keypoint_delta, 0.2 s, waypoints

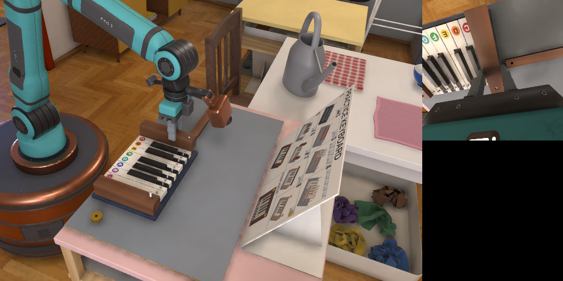R -51 641 793, 0 100 0, 36 0 93, 33. Camera 731, 5 64 76, 100 -8 0

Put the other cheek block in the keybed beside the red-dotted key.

R500506500503500509497500491
